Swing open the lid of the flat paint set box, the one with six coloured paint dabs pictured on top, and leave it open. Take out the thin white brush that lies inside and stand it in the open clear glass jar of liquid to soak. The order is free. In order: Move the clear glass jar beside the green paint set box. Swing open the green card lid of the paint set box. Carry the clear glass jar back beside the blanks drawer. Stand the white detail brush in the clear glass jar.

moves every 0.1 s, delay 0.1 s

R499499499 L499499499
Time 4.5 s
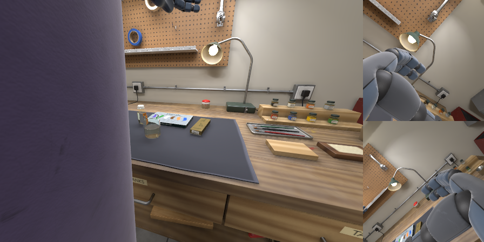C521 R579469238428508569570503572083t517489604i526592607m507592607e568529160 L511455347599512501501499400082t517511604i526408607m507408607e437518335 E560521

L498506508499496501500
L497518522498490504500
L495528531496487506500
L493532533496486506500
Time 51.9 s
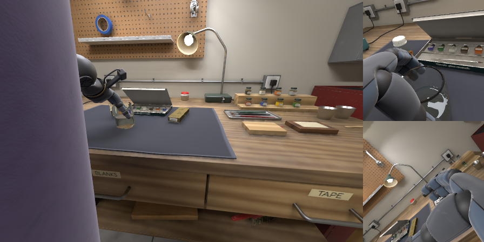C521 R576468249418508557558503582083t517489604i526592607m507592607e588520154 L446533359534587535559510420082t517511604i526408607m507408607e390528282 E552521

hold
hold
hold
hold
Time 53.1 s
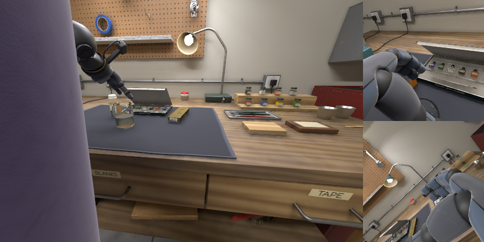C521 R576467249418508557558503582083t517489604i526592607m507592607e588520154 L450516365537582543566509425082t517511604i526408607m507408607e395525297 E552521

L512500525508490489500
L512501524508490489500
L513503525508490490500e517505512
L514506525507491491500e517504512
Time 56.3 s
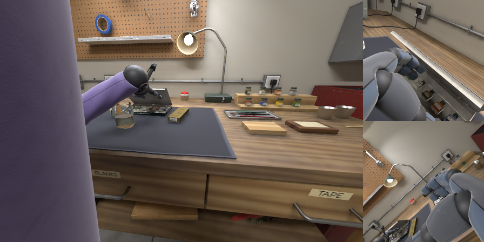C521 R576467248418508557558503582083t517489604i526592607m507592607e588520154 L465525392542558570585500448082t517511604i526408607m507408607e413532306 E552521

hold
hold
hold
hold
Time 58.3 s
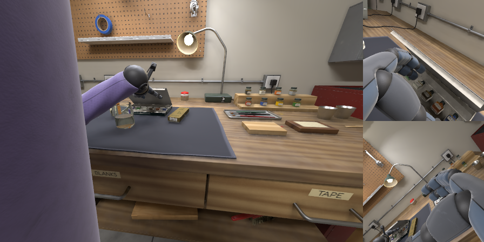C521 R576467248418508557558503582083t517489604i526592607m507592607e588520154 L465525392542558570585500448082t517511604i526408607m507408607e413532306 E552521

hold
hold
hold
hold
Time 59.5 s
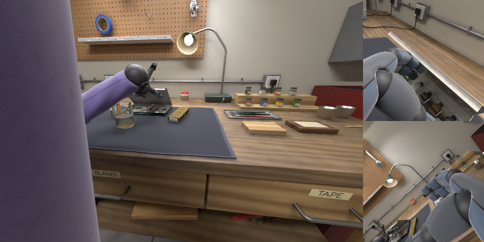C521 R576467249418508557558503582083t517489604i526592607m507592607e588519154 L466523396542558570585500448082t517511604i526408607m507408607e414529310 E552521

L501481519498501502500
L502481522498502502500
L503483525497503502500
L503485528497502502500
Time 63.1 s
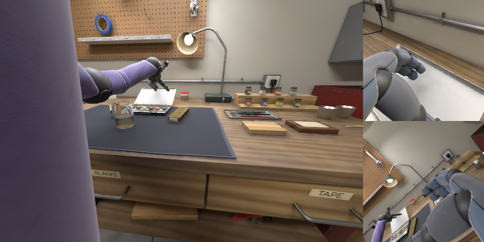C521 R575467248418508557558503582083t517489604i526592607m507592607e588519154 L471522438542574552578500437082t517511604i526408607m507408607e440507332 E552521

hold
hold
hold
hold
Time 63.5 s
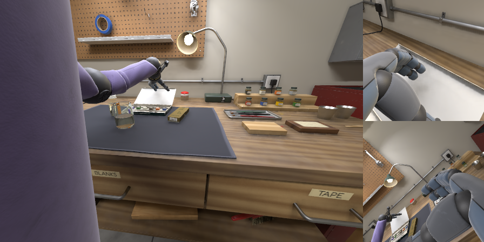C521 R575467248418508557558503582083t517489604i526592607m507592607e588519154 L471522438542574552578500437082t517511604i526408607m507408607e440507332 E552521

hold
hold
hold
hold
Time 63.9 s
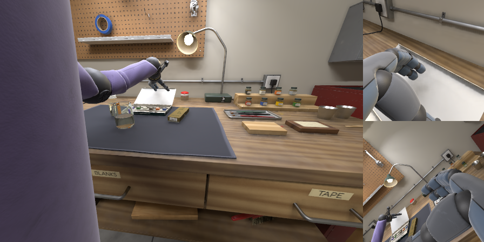C521 R575467248418508557558503582083t517489604i526592607m507592607e588519154 L471522438542574552578500437082t517511604i526408607m507408607e440507332 E552521

hold
hold
hold
hold
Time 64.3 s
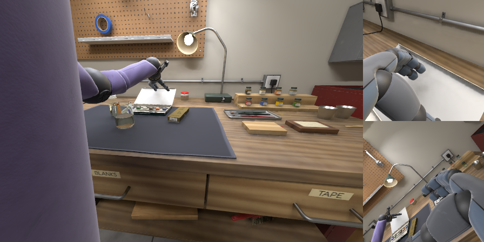C521 R575467248418508557558503582083t517489604i526592607m507592607e588519154 L471522438542574552578500437082t517511604i526408607m507408607e440507332 E552521

hold
hold
hold
hold
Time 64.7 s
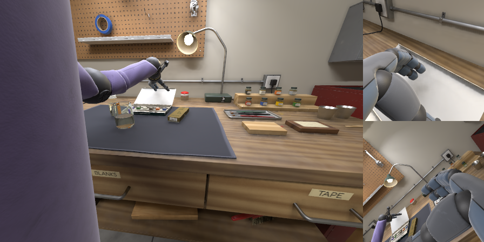C521 R575467248418508557558503582083t517489604i526592607m507592607e588519154 L471522438542574552578500437082t517511604i526408607m507408607e440507332 E552521

hold
hold
hold
hold
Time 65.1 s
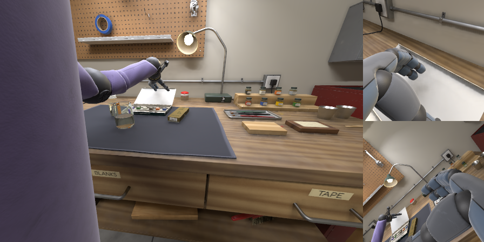C521 R575467248418508557558503582083t517489604i526592607m507592607e588519154 L471522438542574552578500437082t517511604i526408607m507408607e440507332 E552521

hold
hold
hold
hold
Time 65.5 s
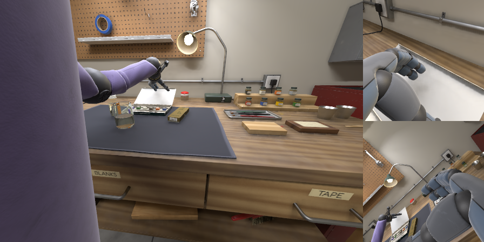C521 R575467248418508557558503582083t517489604i526592607m507592607e588519154 L471522438542574552578500437082t517511604i526408607m507408607e440507332 E552521

hold
hold
hold
hold
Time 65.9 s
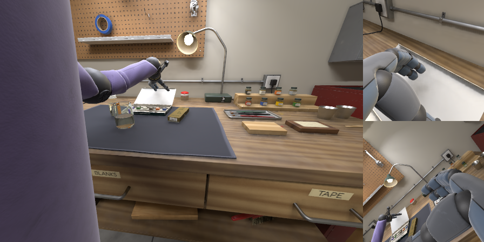C521 R575467248418508557558503582083t517489604i526592607m507592607e588519154 L471522438542574552578500437082t517511604i526408607m507408607e440507332 E552521

hold
hold
hold
hold
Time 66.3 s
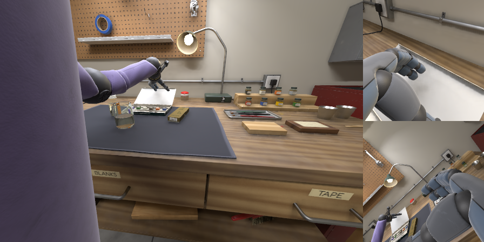C521 R575467248418508557558503582083t517489604i526592607m507592607e588519154 L471522438542574552578500437082t517511604i526408607m507408607e440507332 E552521

hold
hold
hold
hold
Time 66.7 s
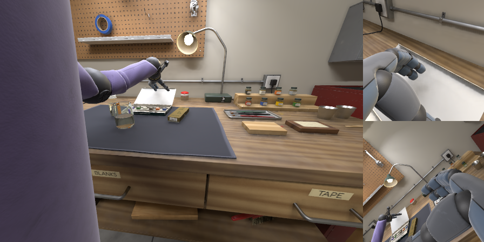C521 R575467248418508557558503582083t517489604i526592607m507592607e588519154 L471522438542574552578500437082t517511604i526408607m507408607e440507332 E552521

hold
hold
hold
hold
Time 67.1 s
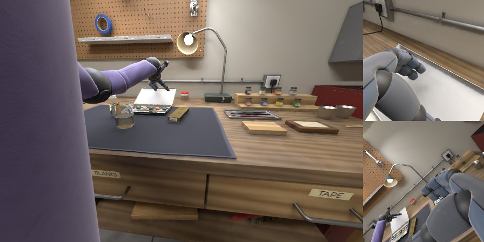C521 R575467248418508557558503582083t517489604i526592607m507592607e588519154 L471522438542574552578500437082t517511604i526408607m507408607e440507332 E552521

hold
hold
hold
hold
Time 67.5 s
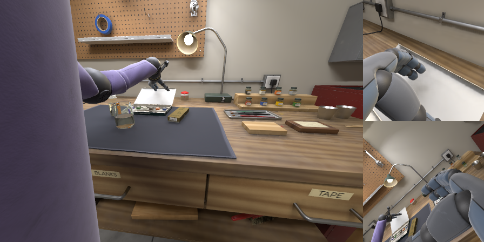C521 R575467248418508557558503582083t517489604i526592607m507592607e588519154 L471522438542574552578500437082t517511604i526408607m507408607e440507332 E552521

hold
hold
hold
hold
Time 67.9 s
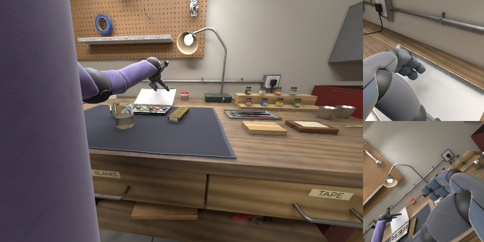C521 R575467248418508557558503582083t517489604i526592607m507592607e588519154 L471522438542574552578500437082t517511604i526408607m507408607e440507332 E552521

hold
hold
hold
hold
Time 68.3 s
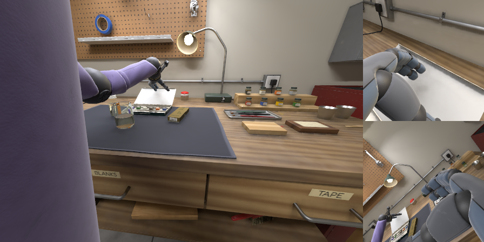C521 R575467248418508557558503582083t517489604i526592607m507592607e588519154 L471522438542574552578500437082t517511604i526408607m507408607e440507332 E552521

hold
hold
hold
hold
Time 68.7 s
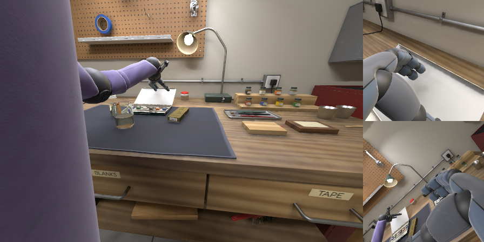C521 R575467248418508557558503582083t517489604i526592607m507592607e588519154 L471522438542574552578500437082t517511604i526408607m507408607e440507332 E552521

hold
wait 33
L491496490498506505500t499496501i500502500m500502500
L484493480496512509500t499481502i500512500m500512500e467501496
L480491476496515511500
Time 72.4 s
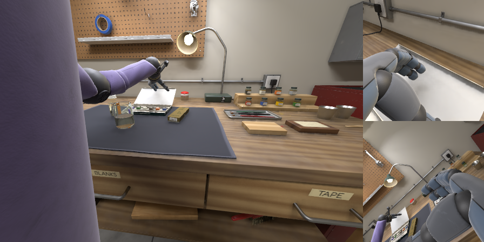C521 R576467248418508557558503582083t517489604i526592607m507592607e588519154 L468522436542577548574502432082t517509604i526410607m507410607e432508331 E552521

L482493476495515511500t500486501i500511500m500511500
L483493477495515511500t500489500i500511500m500511500
L483493477495515511500t500487500i500512500m500512500
L483494477495515511500t500486500i500512500m500512500
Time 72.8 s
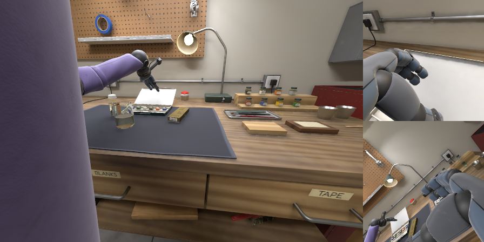C521 R576467248418508557558503582083t517489604i526592607m507592607e588520154 L461520426537587533555508417049t516490606i526425607m507425607e417505328 E552521

L484496477496515510500i500512500m500512500
L486499477496515510500t500497500i500511500m500511500
L487503478495515511500t500498500i500506500m500506500
L489507480495514511500t500498499i500502499m500501499
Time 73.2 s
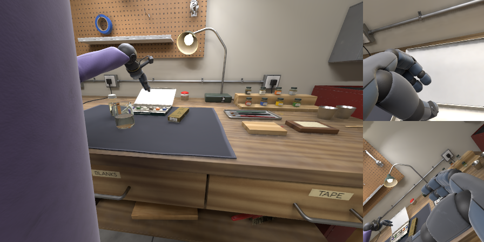C521 R575467248418508557558503582083t517489604i526592607m507592607e588520154 L454520416528594520534510406023t516479606i526440607m507440607e405501324 E552521

L490509480495514511500t501489497i500507497m500503498
L490510480495515511500t501497499i500504499m500502499
L490511480496515511500t501493498i500507498m500504499
L491514481496514511500t501490497i500510497m500505499
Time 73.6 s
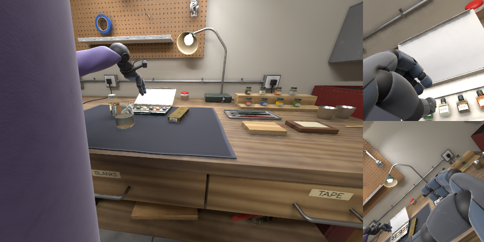C521 R576467248418508557558503582083t517489604i526592607m507592607e588520154 L449525407515598508511507401013t517473604i526444605m507444605e400502320 E552521

L492516482495514511500t499505501i500498501m500498501
L493518485496512509500
L495520487497508506500e495503494
L497520490499504503500t500504501
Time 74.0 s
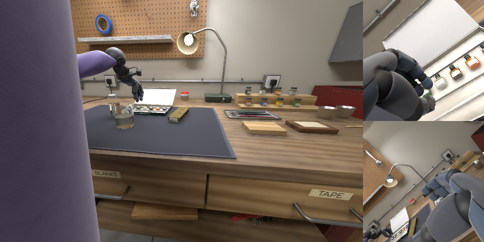C521 R576467249418508557558503582083t517489604i526592607m507592607e588519154 L445533400502600501491501400015t517475605i526444606m507444606e397504317 E552521

L497517493
L498510496
hold
hold
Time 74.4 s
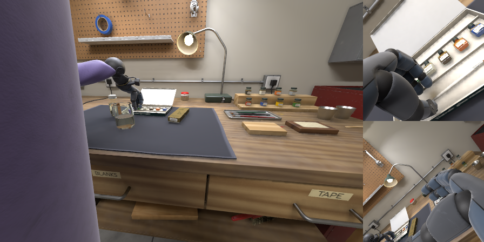C521 R576468249418508557558503582083t517489604i526592607m507592607e588520154 L444540398500600500489500401019t517477605i526443606m507443606e396507315 E552521

hold
L502501500t500497500i500501500
L504504501t501488497i500507498m500503499
L502505501t500495499i500503499m500501500
L500506500t501488497i500508497m500504499
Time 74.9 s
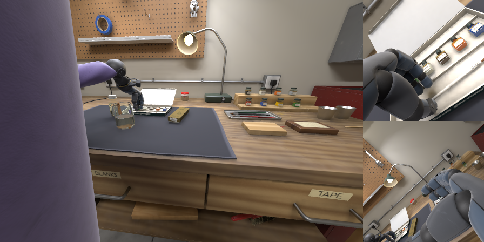C521 R576468249418508557558503582083t517489604i526592607m507592607e588520154 L446542399500600500489500401009t517470604i526445605m507445605e397507316 E552521

L500505498t500501501i500500501m500499501
L500503498t501495499i500505499m500502500
Lt499508502i500498501m500498501
hold
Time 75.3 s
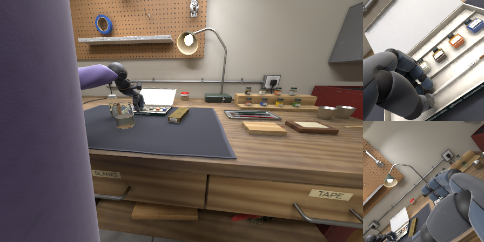C521 R576468249418508557558503582083t517489604i526592607m507592607e588520154 L446544399500600500489500401004t517467604i526447605m507447605e397508315 E552521

Li500498501m500498501
Lt500504501
hold
L500499499499500500500t500496500i500504500m500504500
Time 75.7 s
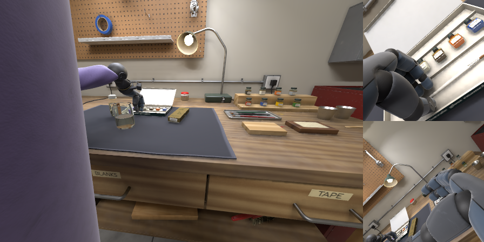C521 R576468249418508557558503582083t517489604i526592607m507592607e588520154 L446544399500600500489500401013t517474605i526445606m507445606e397508316 E552521

L500500499497500501500t500495500i500505500m500505500
L499500499495500501500t500495500i500505500m500505500
Lt500495500i500505500m500505500
Lt500496500i500504500m500504500
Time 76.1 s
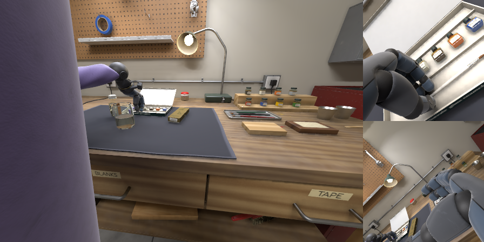C521 R576468249418508557558503582083t517489604i526592607m507592607e588520154 L446544399499600495489495401003t517470606i526451606m507451606e398506317 E552521

Lt500495500i500504500m500504500
L499499498t501495499i500503499m500501500
L499497499t501492497i500505498m500502499
L500494499t501495498i500503498
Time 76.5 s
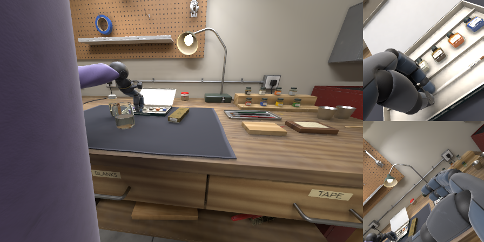C521 R576468249418508557558503582083t517489604i526592607m507592607e588520154 L446544399499600495489495401000t517464605i526454606m507454606e398506317 E552521

L500488499500500500500t500495498i500504498m500502499
L500482498
L500476498t500494498i500505498
L500473498t501493498m500502500
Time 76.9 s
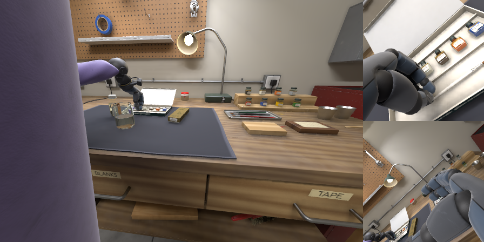C521 R576468249418508557558503582083t517489604i526592607m507592607e588520154 L446539399499600495489495401000t517464605i526455606m507455606e398503318 E552521

L499481499t501492497i500506498m500503499
Lt501492497i500506497
Lt501491497i500507497
Lt500498499i500502499m500501500
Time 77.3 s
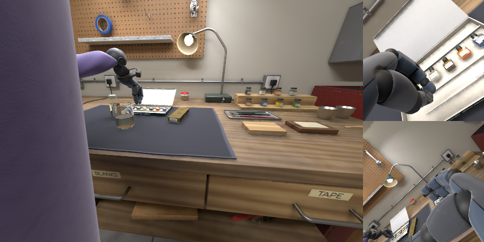C521 R576468249418508557558503582083t517489604i526592607m507592607e588520154 L445533399499600495489495401000t517463605i526456606m507456606e398502319 E552521

L500499498t500499500i500501500m500499500
L502505497503501499500t500501500i500499500m500498500
L504512496506502499500t500505500i500495500m500495500
L505515496507502499500t500508500i500493500m500493500
L505514497507502499500
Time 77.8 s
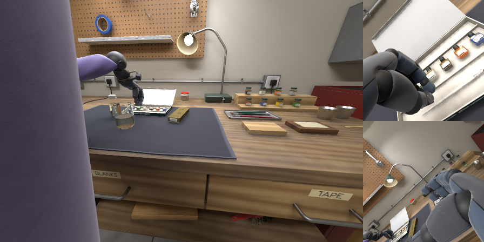C521 R576468249418508557558503582083t517489604i526592607m507592607e588520154 L447537398500600500488500401000t517466605i526452606m507452606e397506316 E552521

L503513497505502499500
L501510498503501500500e499504497
L500507498e499501499
L500505499e500501500
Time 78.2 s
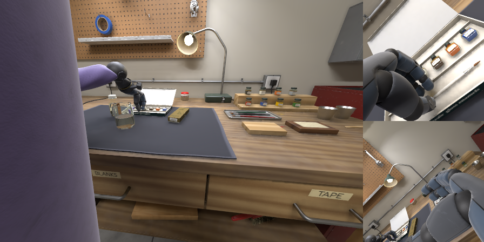C521 R576468249418508557558503582083t517489604i526592607m507592607e588520154 L448543398501600507486507401008t517472605i526448606m507448606e397509314 E552521

L500504499
L500503499
hold
Lt501500501
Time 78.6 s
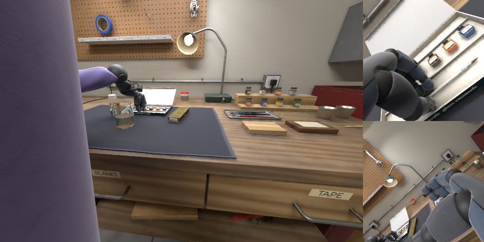C521 R576467248418508557558503582083t517489604i526592607m507592607e588519154 L448544398501600507485507401008t516472605i526448606m507448606e397509314 E552521

Lt501501501
hold
Lt501496500i500504500m500504500
L498501498
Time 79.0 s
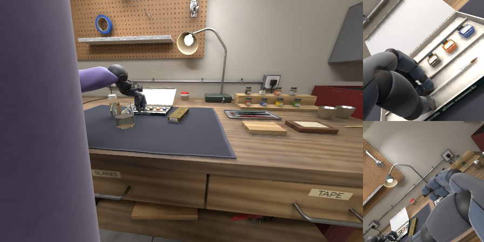C521 R576467249418508557558503582083t517489604i526592607m507592607e588520154 L448544398501600507485507401007t516471605i526448606m507448606e397509314 E552521

L498500498t500496500i500504500m500504500
L499500499t500496500i500504500m500504500
Lt500496500i500504500m500504500
Lt500497499i500501500m500501500
